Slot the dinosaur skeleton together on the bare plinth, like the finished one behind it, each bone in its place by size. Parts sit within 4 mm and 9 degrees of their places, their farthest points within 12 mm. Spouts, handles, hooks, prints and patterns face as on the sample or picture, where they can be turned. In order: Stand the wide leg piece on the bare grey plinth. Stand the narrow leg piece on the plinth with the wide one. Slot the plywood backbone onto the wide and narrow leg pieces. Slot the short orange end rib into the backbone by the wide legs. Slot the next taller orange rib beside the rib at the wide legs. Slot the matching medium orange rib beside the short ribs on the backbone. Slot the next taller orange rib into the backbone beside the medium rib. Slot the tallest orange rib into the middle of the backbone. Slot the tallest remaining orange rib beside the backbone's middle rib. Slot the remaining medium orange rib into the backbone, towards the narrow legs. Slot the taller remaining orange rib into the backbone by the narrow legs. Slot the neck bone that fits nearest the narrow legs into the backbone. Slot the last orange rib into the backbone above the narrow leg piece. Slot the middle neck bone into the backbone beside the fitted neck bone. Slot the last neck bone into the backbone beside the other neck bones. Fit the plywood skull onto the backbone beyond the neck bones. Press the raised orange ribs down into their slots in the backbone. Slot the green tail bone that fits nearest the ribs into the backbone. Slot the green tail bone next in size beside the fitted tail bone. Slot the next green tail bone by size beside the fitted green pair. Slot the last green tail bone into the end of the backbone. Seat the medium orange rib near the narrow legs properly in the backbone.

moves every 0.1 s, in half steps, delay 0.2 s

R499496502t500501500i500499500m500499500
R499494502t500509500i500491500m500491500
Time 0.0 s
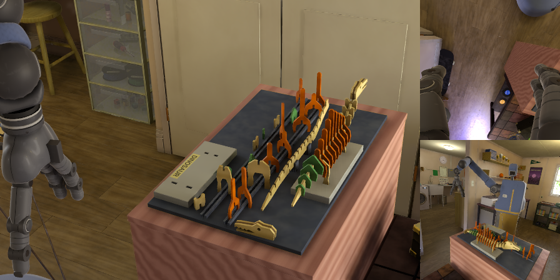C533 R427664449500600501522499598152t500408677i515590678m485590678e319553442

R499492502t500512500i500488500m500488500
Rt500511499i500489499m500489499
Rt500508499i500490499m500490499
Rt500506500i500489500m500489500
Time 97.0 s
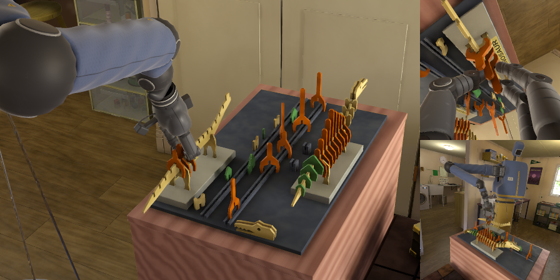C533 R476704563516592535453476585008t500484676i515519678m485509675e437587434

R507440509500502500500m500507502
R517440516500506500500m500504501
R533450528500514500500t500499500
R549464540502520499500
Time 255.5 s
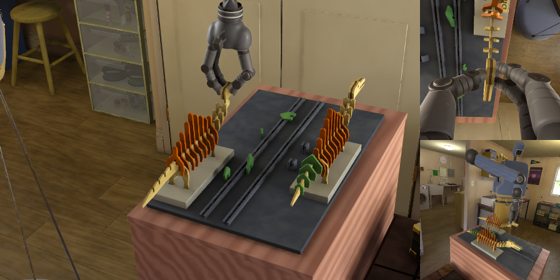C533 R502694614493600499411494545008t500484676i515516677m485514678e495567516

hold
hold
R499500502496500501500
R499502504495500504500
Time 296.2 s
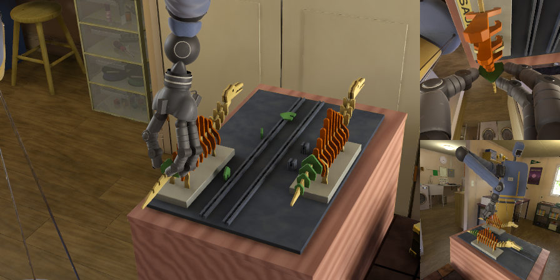C533 R466707551481594472576496435036t500469676i515533679m485522676e484561489

R495498497
hold
hold
hold
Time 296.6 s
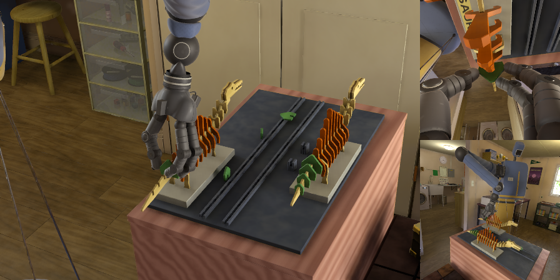C533 R466708550481594472576496435036t500469676i515533679m485522676e483561488

hold
R499496502
R499492502
hold
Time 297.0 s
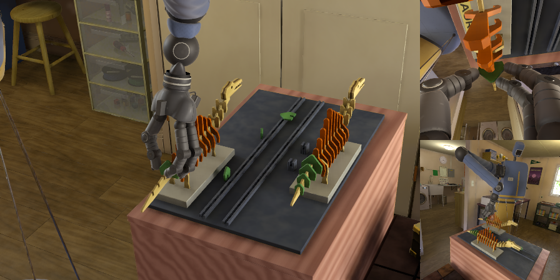C533 R466707550481594472576496435036t500469676i515533679m485522676e484561489

Rt500507498i500489497m500498500
hold
hold
Rt500503499i500494499m500500499
Rt500499500i500500501m500501500
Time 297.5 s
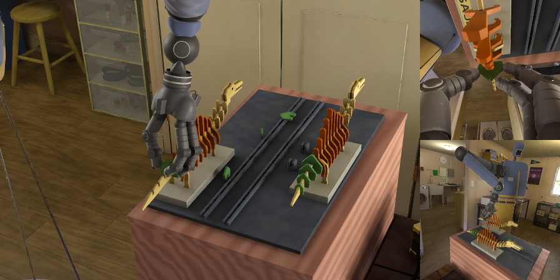C533 R466707550481594472576496435033t500470676i515532679m485520676e483561488

Rt500498500i500502500m500503500
Rt500497500i500503500m500504501
Rt500496500i500503499m500505500
Rt500495501i500504500m500510501
Ri500501499m500510501
Rm500508501
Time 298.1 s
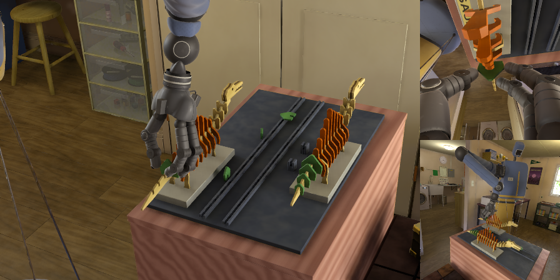C533 R466707550481594472576496435041t500466676i515536679m485525676e483561489

Ri500498500
Ri500499500
hold
Rm500501501
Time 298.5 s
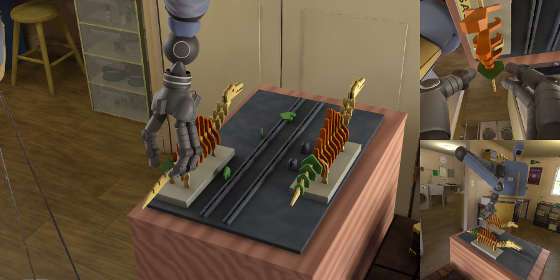C533 R466707550481594472576496435049t500464677i515535678m485534677e483561489

R496492501
R496484501
R500472506t500505500i500495500m500495500
R505456511
R517438524501498498500t500505500i500495500m500495500
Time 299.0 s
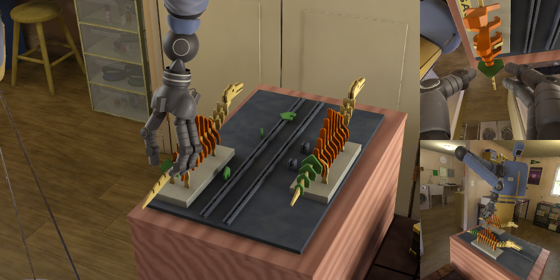C533 R466704551481594472576496435047t500465677i515534678m485534678e483559488

R532422539503496497500t500502500i500499500m500499500e492448502
R545416556505496496500t500505499i500497499m500496499e497446518
R560420574507496496500t500502500i500499500m500498500e501446535
R569434584507494496500t500504499i500496499m500496499
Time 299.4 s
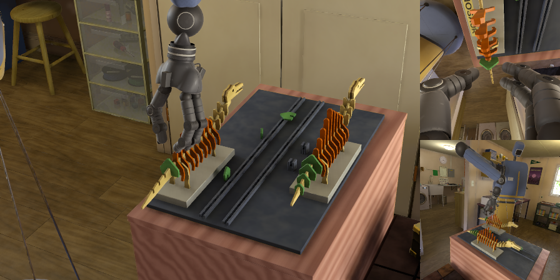C533 R473688559484595475578496437037t500470677i515530678m485529678e481548490

R577448590507492494500t500499500i500499500m500500501
R578468592509494493500m500501500
R580484594509494493500
R580492592510492493500i500500501e522498564
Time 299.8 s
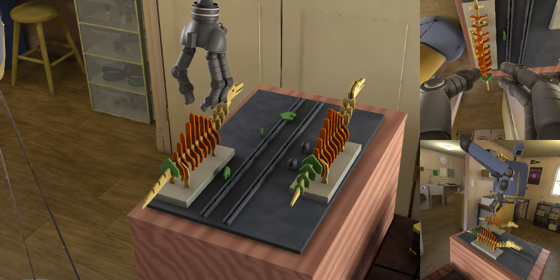C533 R490677578489597479580497440034t500471676i515528677m485528678e485541503

R578496594510492493500
R578498592510494493500
R577504590510494493500
R579516590510492493500
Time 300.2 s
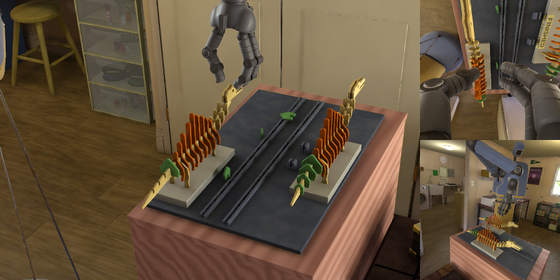C533 R508677599493599486583498445035t500471676i515528678m485528678e490541518

R578530592510492493500e524534572
R578548592510492493500e524540576
R577566589510494493500
R568580579510494493500
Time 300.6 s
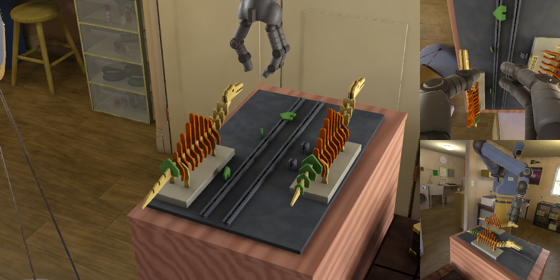C533 R526683620497600492586499449035t500471676i515528678m485528678e495547535

R555590561509494493500
R539594543507496494500
R525592528
R512580513503500495500
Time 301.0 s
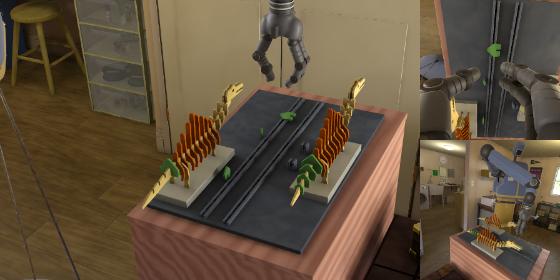C533 R539702635499600497588500453035t500471676i515528678m485528678e499562550

R501564504
R496548499
R496530499
R496516499
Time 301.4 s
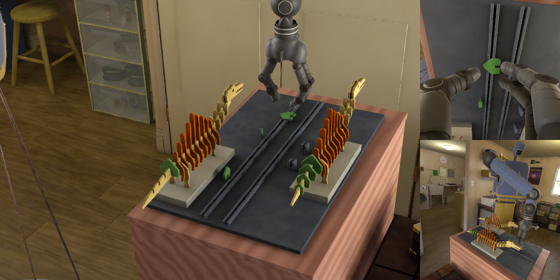C533 R541717637501600498588499453035t500471676i515528678m485528678e500572554

R498504501
hold
hold
R496504501
R496512501
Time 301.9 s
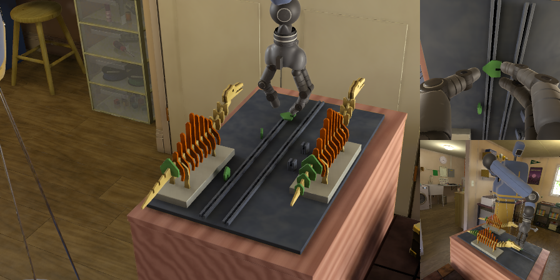C533 R541720637501600499588498453035t500471676i515528678m485528678e500574554

R498514501
R498510501
R496508501
R496506501
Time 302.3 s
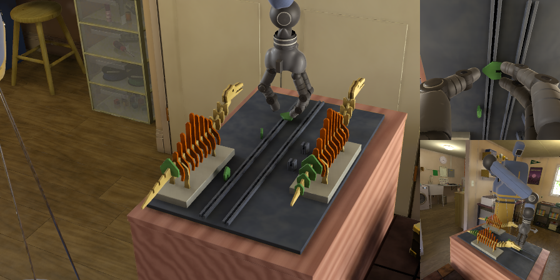C533 R541723637501600499588499453035t500471676i515528678m485528678e500576554

R498506501
R498504501
R498504501
R498502501
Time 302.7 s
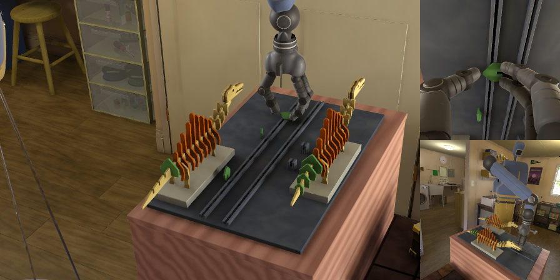C533 R541725637501600499588499453035t500471676i515528678m485528678e500577555

hold
hold
R500498500i500499499
Rt500503500i500497499m500498500
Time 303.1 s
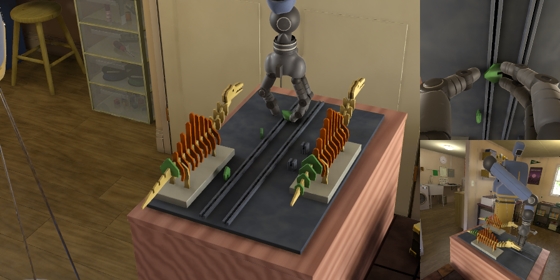C533 R541725637501600499588498453035t500471676i515528678m485528678e500578555

R504496499504500507500i500496500m500497500
R507494496511500518500t500501500i500499500m500499500
R509494493513500525500t500504499i500497499m500496499
R509494493514500527500t500504500i500496500m500493500
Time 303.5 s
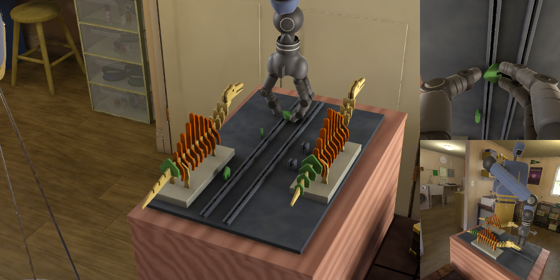C533 R542725636495600502588506453030t500473676i515525678m485526678e500579553

R508494498512500520500m500495501
R506496498508500512500t500499500i500501500m500501500
R502498499t500504499i500500499m500500499
Rt500507498i500497499m500497498
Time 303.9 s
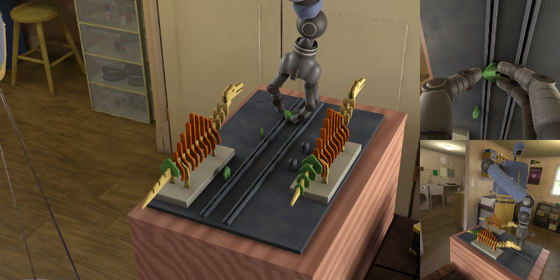C533 R544724635479597511586523454026t500474677i515523678m485523678e500583551

Rt500508497i500495498m500495498
Ri500495499
Rt500507498i500495499m500496499
Rt500503500i500498500m500498500
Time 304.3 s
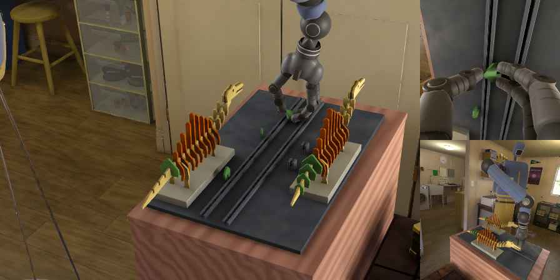C533 R544724635479597511586524454021t500478675i515521677m485521677e500583551

R496500501499500498500t500498501i500502501m500503501
R494502502493500490500t500495501i500505501m500505501
R491504505488498479500t500495501i500506502m500506502
R488502510487498475500i500505501
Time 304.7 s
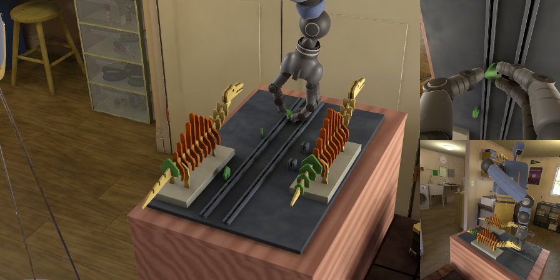C533 R544725635482598509586520454024t500476676i515522677m485523677e500582552

R490498507488500479500i500502500
R491500505491500484500
R493500504494500487500
R494500502496500493500
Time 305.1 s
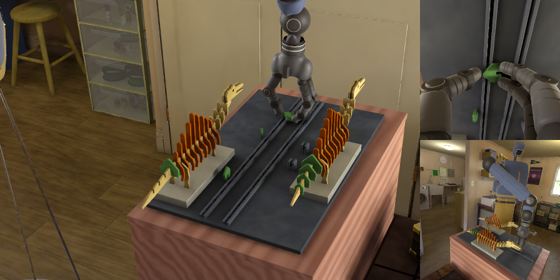C533 R543725636498600501589502454031t500473677i515526678m485526678e500579554

hold
hold
Rt500504500i500496500m500496500
Rt500502499i500499500m500497499
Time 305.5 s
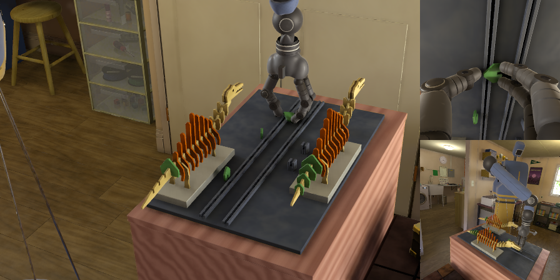C533 R542726636501600499589499454031t500473677i515526678m485526678e500578555

Rt500505498i500496499m500495498
Rt500508498i500494499m500493498
Rt500508498i500494498
Rm500495499
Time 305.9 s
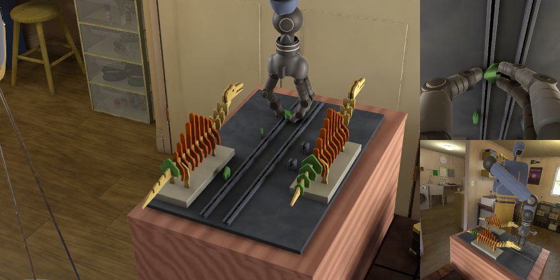C533 R542726636501600499589499454021t500478675i515522677m485521677e500578555

Rt500497502i500501501m500502501
Rt500499501i500500501m500501501
Ri500499501
Rt500495501i500502501m500503501
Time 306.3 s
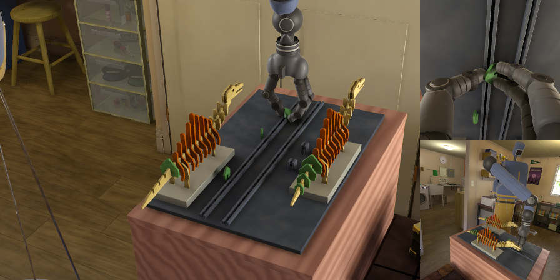C533 R542726636501600499589499454016t500481675i515520677m485519677e500578555

R500496500504500507500t500494502
R504494499512502521500
R503494497511502518500t500499500
R500496500504500507500
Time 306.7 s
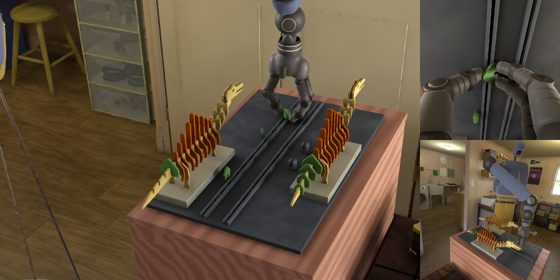C533 R543725636493600503588507453023t500476677i515521678m485521678e500580553

R495496504t500501500
hold
hold
hold
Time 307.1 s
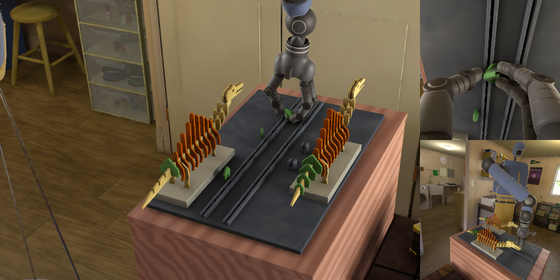C533 R543725636490599505588511453023t500476677i515522678m485522678e500580552

R500496500501500504500t500502500i500499500
R502496499504500507500t500505498i500497499m500497499
R504496499508500512500t500503500i500497500m500497500
R503494497509502516500t500503499
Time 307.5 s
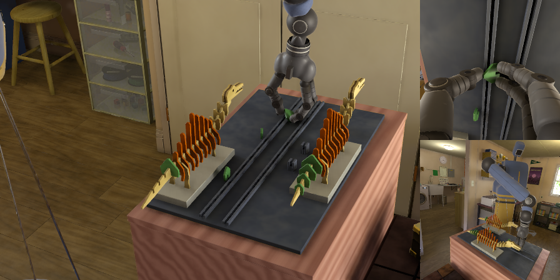C533 R543725636487599506587514454020t500478676i515521678m485521678e500581552

R503494497508502514500t500501501i500498501
R503494497505500509500t500501500i500499500
R503496497500500500500t500505499i500496499m500496499
R504496499496500495500t500501500i500498500m500499500
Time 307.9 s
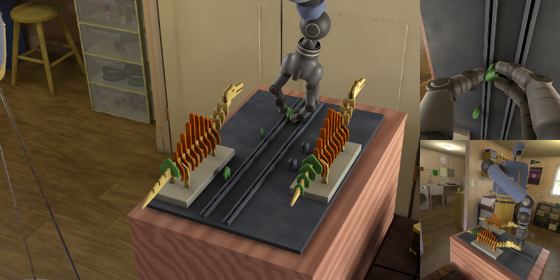C533 R544724635477597512585525454015t500481676i515518678m485519678e500583552

R500496500496500495500t500504499i500496499m500497499
R498496501t500500501i500499500m500500501
Rt500498501i500501501
Ri500502501
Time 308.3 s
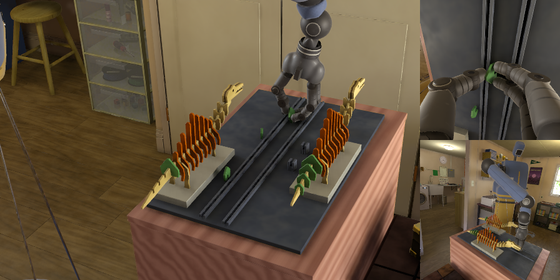C533 R545724635480598510586522454009t500484676i515515678m485516677e500583552

Ri500501500
hold
hold
hold
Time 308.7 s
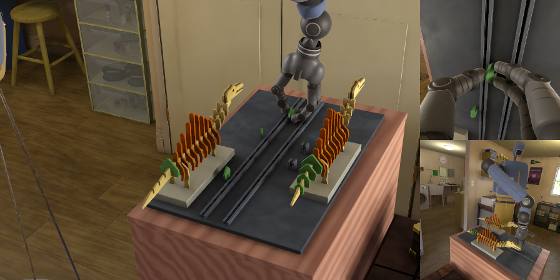C533 R545724635480598510586522454012t500482677i515516678m485517678e500583552

hold
hold
hold
R502496499496500495500
R505496496495500489500
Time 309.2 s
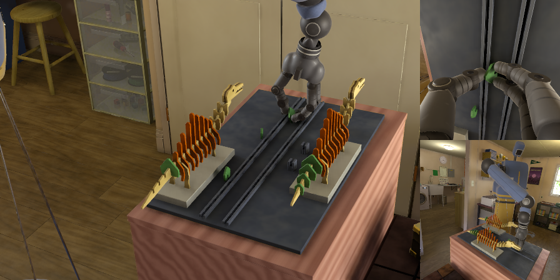C533 R545724635480598510586522454012t500482677i515516678m485517678e500583552

R503494497495500489500
R502494499495500491500
R500496500496500495500
hold
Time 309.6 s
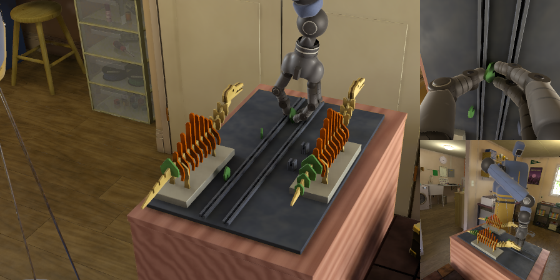C533 R547724634487599507587515453012t500482677i515516678m485517678e500580552

R498498501
hold
hold
hold
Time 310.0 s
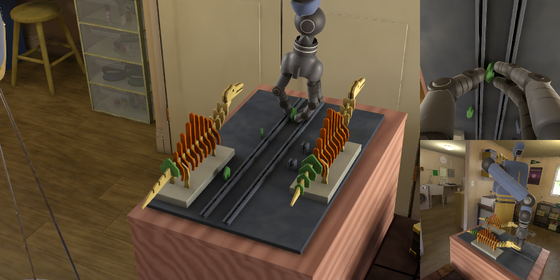C533 R547724634488599506587513453012t500482677i515516678m485517678e500580552

hold
hold
hold
hold
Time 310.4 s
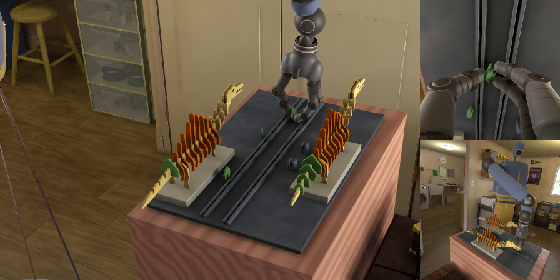C533 R547724634488599506587513453012t500482677i515516678m485517678e500580552

hold
hold
hold
hold
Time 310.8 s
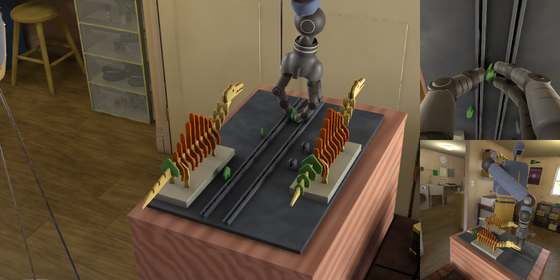C533 R547724634488599506587513453012t500482677i515516678m485517678e500580552

hold
hold
hold
hold
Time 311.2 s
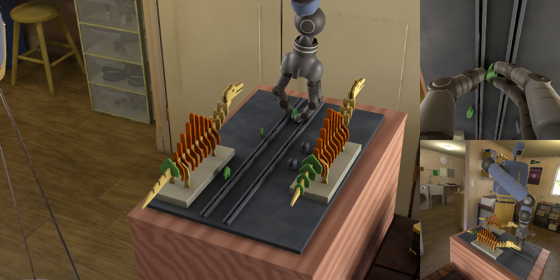C533 R547724634488599506587513453012t500482677i515516678m485517678e500580552

R500498500t500503500i500498500m500497500
R500500500499500498500t500505500i500495500m500494500
R500500500497500497500t500506500
R498498501497500497500t500501500i500499500m500498500
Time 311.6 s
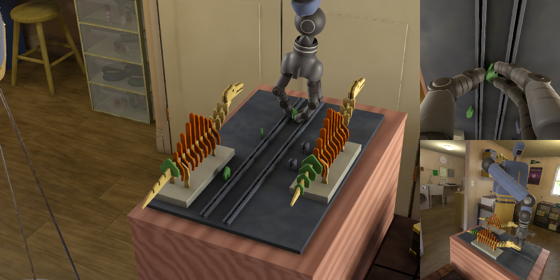C533 R547724633488599506587513453010t500483677i515516678m485516679e500580552

R496498501t500503498i500498499m500497498
R496498499499500498500t500506497i500496498m500495498
Rt500510496i500493497m500492497
R498494501t500508497i500494498
